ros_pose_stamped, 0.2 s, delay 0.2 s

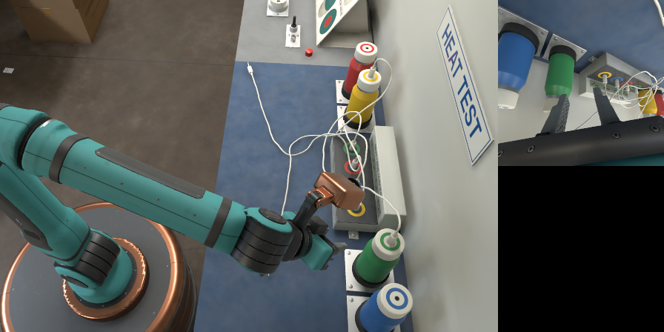R 688 3 166, 59 40 -70, -70 69 -20, 40. Camera 581 -338 906, -9 55 -83, 99 15 -1
pose: {position: {x: 0.6875, y: 0.0027, z: 0.1655}, orientation: {x: -0.391, y: 0.836, z: 0.059, w: 0.381}}
gripper: {position: 0.0401}

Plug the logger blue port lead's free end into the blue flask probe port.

pose: {position: {x: 0.6373, y: 0.0085, z: 0.1203}, orientation: {x: -0.558, y: 0.817, z: -0.011, w: 0.147}}
gripper: {position: 0.0501}
